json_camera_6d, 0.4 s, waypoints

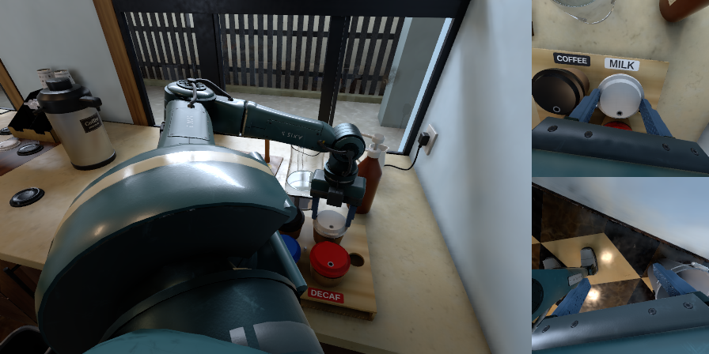R 181 989 229, 1 81 58, 36 54 -76, 110. L 161 99 616, 2 80 60, 94 19 -28, 70. Base. Head 70 36. Camera 1419, 0 -81 -59
{"right": {"position": [0.181, 0.989, 0.229], "rotation": [0.933, -0.215, 0.289, 0.360, 0.543, -0.758], "gripper": 0.110}, "left": {"position": [0.161, 0.099, 0.616], "rotation": [0.335, -0.575, 0.747, 0.942, 0.188, -0.278], "gripper": 0.070}, "base": [0.000, 0.000, 0.000], "head": [1.221, 0.637]}

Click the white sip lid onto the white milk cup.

{"right": {"position": [0.181, 0.988, 0.229], "rotation": [0.933, -0.214, 0.290, 0.360, 0.542, -0.759], "gripper": 0.110}, "left": {"position": [0.158, 0.104, 0.619], "rotation": [0.335, -0.559, 0.758, 0.942, 0.195, -0.272], "gripper": 0.082}, "base": [0.000, 0.000, 0.000], "head": [1.216, 0.636]}
